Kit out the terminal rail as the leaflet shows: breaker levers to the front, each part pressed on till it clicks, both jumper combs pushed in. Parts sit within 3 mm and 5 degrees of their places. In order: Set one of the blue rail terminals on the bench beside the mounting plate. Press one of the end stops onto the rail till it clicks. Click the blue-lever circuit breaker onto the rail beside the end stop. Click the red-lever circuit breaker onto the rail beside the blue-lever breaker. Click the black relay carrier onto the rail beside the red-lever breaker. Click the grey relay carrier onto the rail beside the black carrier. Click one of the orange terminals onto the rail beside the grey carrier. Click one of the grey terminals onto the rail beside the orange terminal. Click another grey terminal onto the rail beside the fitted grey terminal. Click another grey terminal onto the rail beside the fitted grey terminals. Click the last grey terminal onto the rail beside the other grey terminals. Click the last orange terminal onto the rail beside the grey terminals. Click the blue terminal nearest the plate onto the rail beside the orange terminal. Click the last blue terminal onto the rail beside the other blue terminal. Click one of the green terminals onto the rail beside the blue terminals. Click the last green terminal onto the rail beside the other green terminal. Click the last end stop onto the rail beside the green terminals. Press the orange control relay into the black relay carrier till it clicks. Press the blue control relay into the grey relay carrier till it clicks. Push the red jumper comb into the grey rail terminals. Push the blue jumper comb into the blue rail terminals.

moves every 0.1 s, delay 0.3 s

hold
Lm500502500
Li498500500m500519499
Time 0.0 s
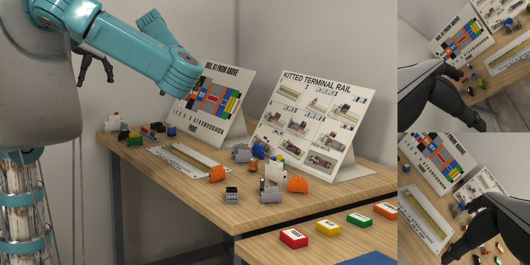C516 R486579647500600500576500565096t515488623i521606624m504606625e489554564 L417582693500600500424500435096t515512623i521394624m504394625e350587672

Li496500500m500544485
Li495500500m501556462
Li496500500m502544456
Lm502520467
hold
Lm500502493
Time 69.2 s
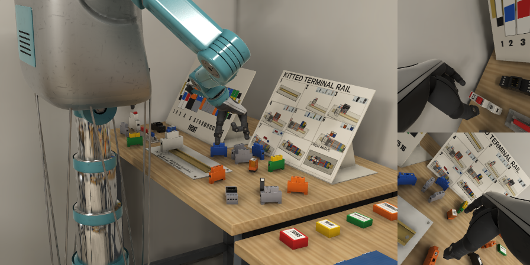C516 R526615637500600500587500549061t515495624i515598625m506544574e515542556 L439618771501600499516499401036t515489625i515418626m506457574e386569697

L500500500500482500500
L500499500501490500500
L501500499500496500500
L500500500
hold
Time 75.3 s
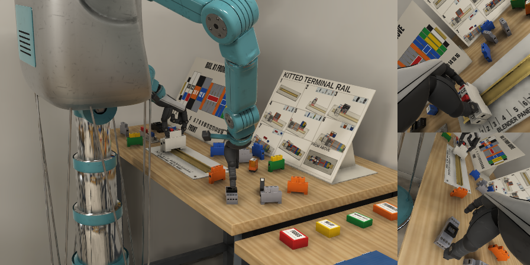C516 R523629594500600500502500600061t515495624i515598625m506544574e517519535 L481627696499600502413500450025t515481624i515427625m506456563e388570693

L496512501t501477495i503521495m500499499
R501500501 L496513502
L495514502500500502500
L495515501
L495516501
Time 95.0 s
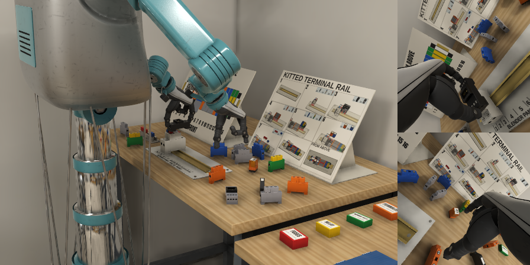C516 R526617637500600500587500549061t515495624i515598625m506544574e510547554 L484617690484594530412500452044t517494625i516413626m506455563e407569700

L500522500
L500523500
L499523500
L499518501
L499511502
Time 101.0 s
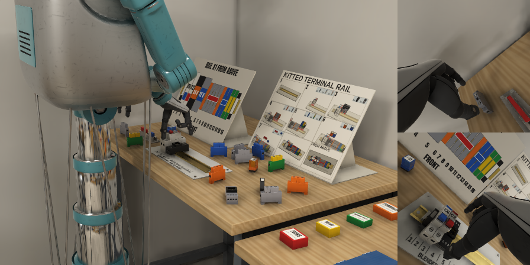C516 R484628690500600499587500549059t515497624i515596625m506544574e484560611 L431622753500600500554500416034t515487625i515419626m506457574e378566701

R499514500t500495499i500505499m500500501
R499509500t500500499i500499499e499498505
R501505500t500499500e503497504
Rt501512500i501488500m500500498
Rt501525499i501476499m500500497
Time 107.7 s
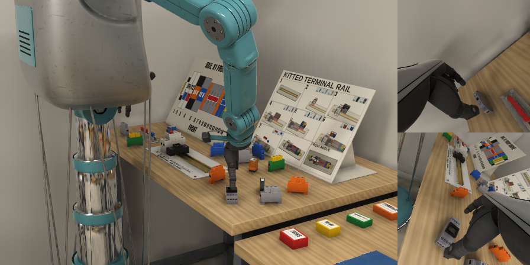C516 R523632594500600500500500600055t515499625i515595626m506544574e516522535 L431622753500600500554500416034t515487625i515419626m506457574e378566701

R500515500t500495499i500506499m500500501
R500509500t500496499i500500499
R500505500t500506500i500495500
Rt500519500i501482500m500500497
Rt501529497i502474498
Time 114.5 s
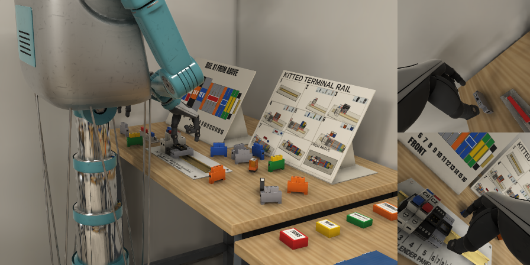C516 R495625677500600498590501544039t515509624i515583626m506544574e495561595 L430622753500600500554500416034t515487625i515419626m506457574e378566701

R546492455500513500500t499495500i499506500m500500501e518490462
R546494455500513500500t500497500i500504500e515488463
R546495455500513499500e513486465
R546496456500512499500e511486467
R547498456500512500500e510485469
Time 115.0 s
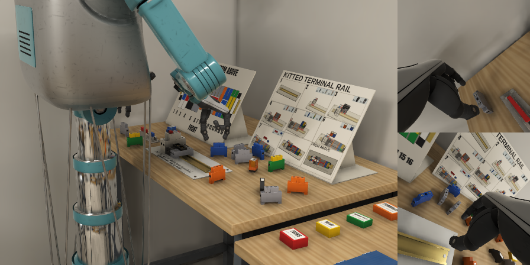C516 R522618650499600499598502519032t515514624i515579625m506544574e506556574 L431622753500600500554500416034t515487625i515419626m506457574e378566701

R547499455500513500500e508484472
R547501455500513499500e507485475
R546503456500512499500e505486479
R545504457500512499500e504487483
R543505458500512499500e504489487
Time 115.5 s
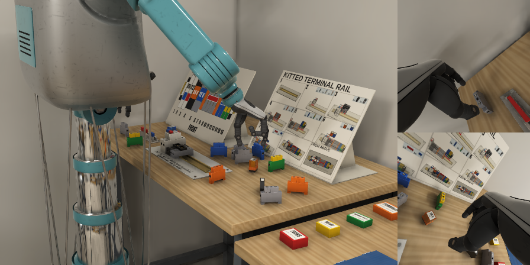C516 R545616628499600499600501498035t515513624i515581626m506544574e511548557 L431622753500600500554500416034t515487625i515419626m506457574e378566701

R535507466500510499500
R525508476500507500500
R515508485500504500500
R508507492
R502505497
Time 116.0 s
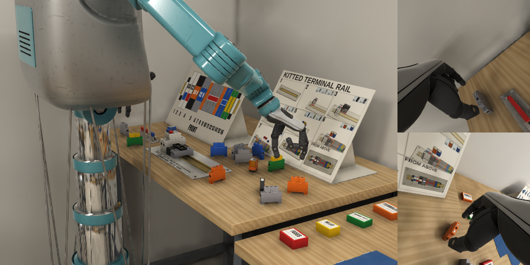C516 R567620607500600500597500477035t515513624i515581626m506544574e513543552 L431622753500600500554500416034t515487625i515419626m506457574e378566701

hold
hold
R500500501
R500501501t500504500i500497500
R500506500500501500500
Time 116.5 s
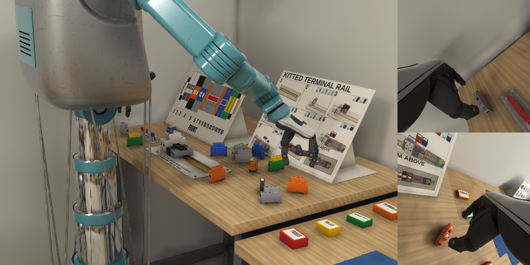C516 R570622604500600500597500475035t515513624i515581626m506544574e512544552 L430622753500600500554500416034t515487625i515419626m506457574e378566701

R500511500t500511499i500490499m500500498
R501516500t500501500i500499500m501500500
R501518500t500508499i500491499m500500499
R500517500t500496500i500503500m500500501
R500514500t500501500i500498500
R500509500500501499500t500502501i500497501
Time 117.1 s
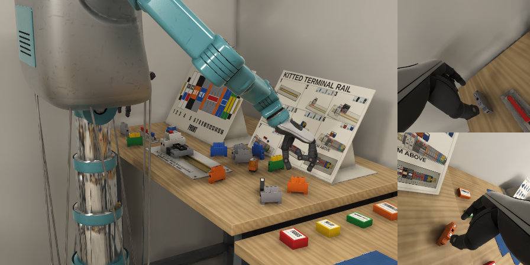C516 R570628604500600500597500474025t515519624i515575625m507544574e511546555 L431622753500600500554500416034t515487625i515419626m506457574e378566701

R500505500i500496500
Rt500504500i500495500
Rt500503499i500496499
Rt500512497i501488497m500500498
Rt501520495i502480495m500500497
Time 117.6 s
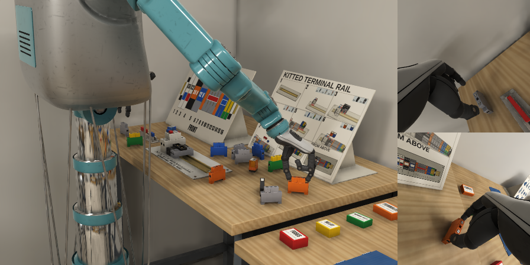C516 R570633604500600500596500473021t515521624i515571625m506543574e510548558 L430622753500600500554500416034t515487625i515419626m506457574e378566701

R499498500t502523494i503478494m500500497
R497489502500499500500m500500497
R494479506500498500500m500500497
R481474518500494500500m500500497e504491490
R467474531500491500500m500500497
R457479540500488501500
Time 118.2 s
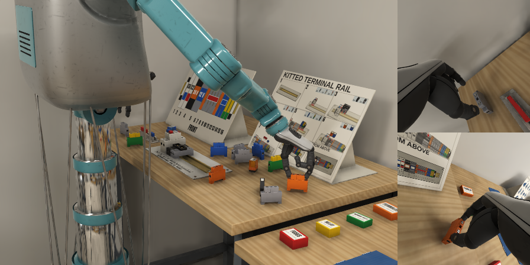C516 R568627606501600500597499476019t515523624i515570625m506544569e511547555 L431622753500600500554500416034t515487625i515419626m506457574e378566701

R453485543500487501500m500500497
R452489545500487500500e496510515
R451492545500486500500m500500497e497511520
R451494546500486500500e495513524
R451496545500486501500e492515528
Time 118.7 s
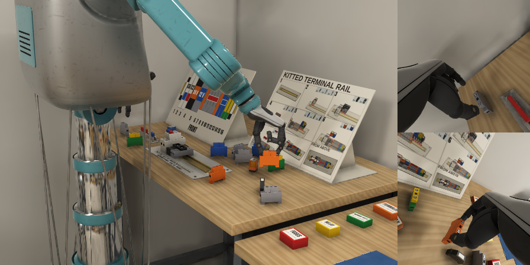C516 R547618626501600500600499496019t515523624i515570625m506544566e510549557 L430622753500600500554500416034t515487625i515419626m506457574e378566701

R451497545500486501500m500501499e491515531
R451499545500486500500e489514534
R452500546500486500500e487513536
R452502545500486501500e485511538
R452504544500487501500e483510539
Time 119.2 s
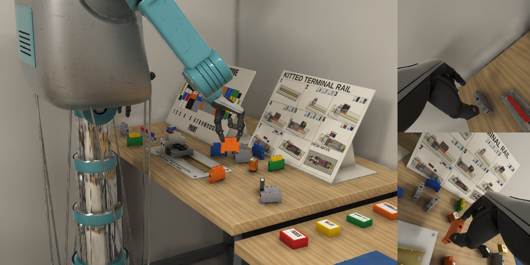C516 R517616653501600500597499525019t515523624i515570625m506545563e505556573 L431622753500600500554500416034t515487625i515419626m506457574e378566701

R454506543501487500500e482508538
R462508535501489500500e483505531
R472508526500492500500e486503523
R483508515500495501500e490502515
R491508508
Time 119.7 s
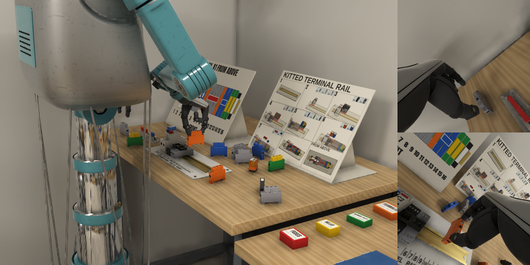C516 R494619675500600500589500546020t515523624i515570625m506545563e496561593 L430622754500600500554500416034t515487625i515419626m506457574e378566701

R497505503501499500500
hold
hold
hold
R500504500499501500500
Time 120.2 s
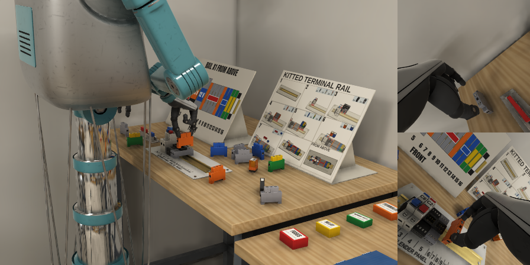C516 R490622678500600500587500550020t515523624i515570625m506545563e493562597 L430622753500600500554500416034t515487625i515419626m506457574e378566701

R500509501499501499500
R500512502
R500513501
R499512501
R499510501
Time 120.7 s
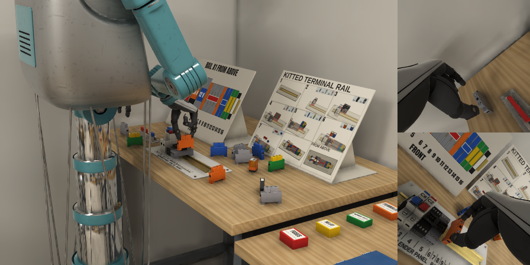C516 R491626679501600499587499549020t515523624i515570625m506545563e492562598 L430622753500600500554500416034t515487625i515419626m506457574e378566701

R499508501
R500507501
R500508500
R500510499
R499509499
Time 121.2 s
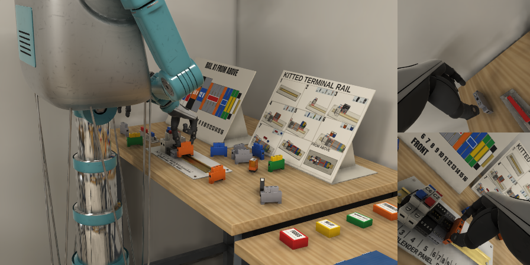C516 R490630679501600499587499549020t515523624i515570625m506545563e489563599 L430622753500600500554500416034t515487625i515419626m506457574e378566701

R500510497499500500500
R500511497
R500512496498500501500
R500513495
R500515495
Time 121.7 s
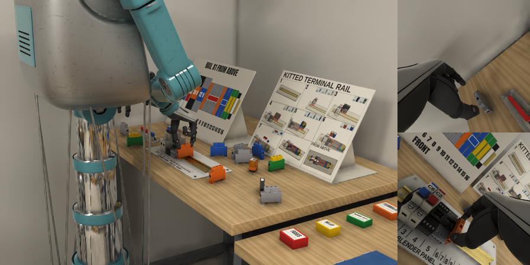C516 R490632679501600500587499549019t515523624i515570625m506545563e488563600 L430622753500600500554500416034t515487625i515419626m506457574e378566701

R500515495498501500500
hold
hold
R500508497t501511498i502489498e502499501 L502506501
R500502499t501500500i500500501 L503512502t500494499i500506499m500500499
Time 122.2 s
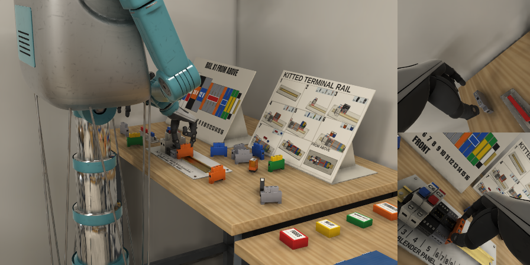C516 R490632679501600500587499549019t515523624i515570625m506545563e488563600 L430622753500600500554500416034t515487625i515419626m506457574e378566701

R500501500t500499500i500501500 L503516502499500500500t500498500i500502500m499500500
R500500500t500498500i500501500 L502518501t500496500i500504500m500500499
Rt500498500i500502499 L501517500t500488499i501512499m500500498
R501499499t500498500i500502500 L500514500t500498500i500503500m501500500
Rt500493500i500508500m500499504 L500509500t500491499i500509499m500500499
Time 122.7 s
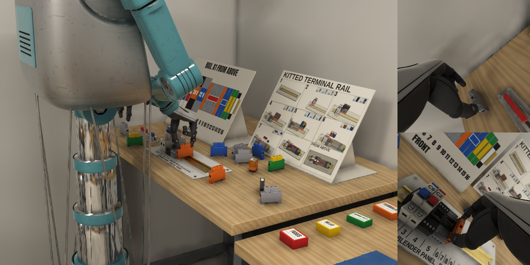C516 R490632679501600498587500548023t515521624i515572625m506545563e489563601 L431629754500600499554499416030t515484624i515422625m506457574e380567700

R500498500m500500506 Lt500499500i500502500m500500501
Rm500500506 L500502500t501489498i501511498m500500499
Rm500500506 L500501500t501482496i502518496m500500497
Rm500499505 Lt502479494i503520494
Rm500499504 Lt502478494i503521494m500500497
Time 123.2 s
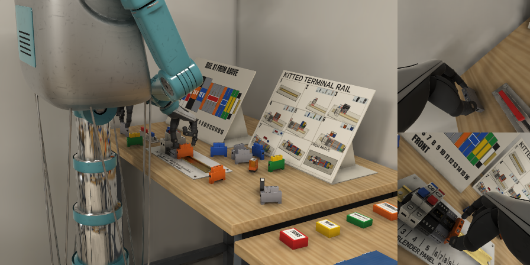C516 R490631679501600498588500548033t515514624i515580625m506544569e489563600 L431633754500600499554500416020t515478624i515429625m506457573e382567700

R500499500t500499500i500501500 L500499500m500500497
R501489499 L501490500i502521494m500500497e496498504
R505479494 L504479498500502500500m500500497
R516476480500503500500 L515470493500507500500
R529478465500505500500 L527464487500512500500m500500497
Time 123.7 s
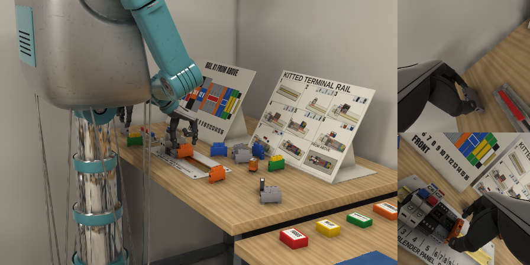C516 R490629679501600498588500548034t515513624i515581625m506543574e490563600 L432631754500600499554499416018t515477624i516430625m506457568e381567701

R537483454500506500500e527492455 L538466481500516500500
R540488448500507500500e526488451 L543473477500519500500
R541492446500508501500e522485448 L545480474500522500500m500499498
R540494446500508500500e517483448 L544484471500523500500
R538496444500508500500e513480449 L542487468500523500500
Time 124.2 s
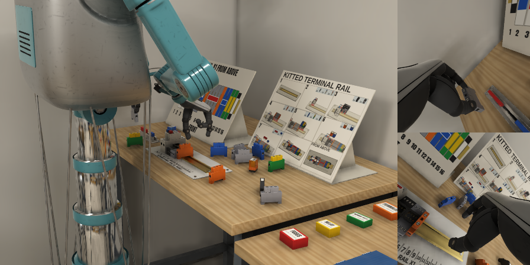C516 R505619660501600498591500540034t515513624i515581625m506543574e502559580 L447614746500600500532500405018t515477624i516430625m506457565e384567703

R538497443500508500500e510477450 L540490466500523500500
R537499443500508500500e507474452 L538492464499524499500
R536500443500507500500e504471455 L536494462499525499500
R535501442500507500500e502470458 L533496460500525500500
R533503441500508500500e499470461 L530498458500524500500
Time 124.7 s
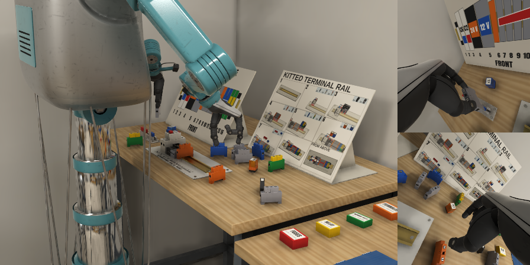C516 R526616629500600499596500526034t515513624i515581625m506543574e509547552 L470608728500600500489500401019t515477624i516430625m506456563e394568704

R532505440500508500500e497470466 L526500456499524500500
R530506443500507500500e496472472 L523502454499525499500
R524508453500506500500e496481481 L520504452499525499500
R517509465500505500500e497488488 L516507452499524500500
R510509478 L513510452500523500500
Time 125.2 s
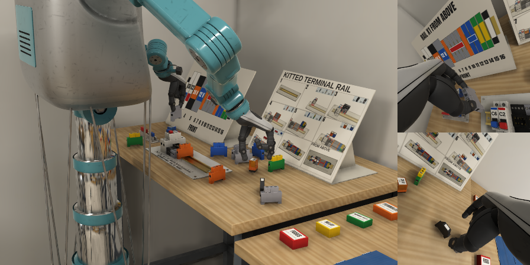C516 R546618595500600500599500512034t515513624i515581625m506543574e508531533 L486607702500600500441500419019t515477624i516430625m506456563e401569702

R505507489500501499500 L511512453500522499500
R502504496 L506515463499517500500
L503516474499512500500
L501514485499506500500e502500500
L500510494499502500500
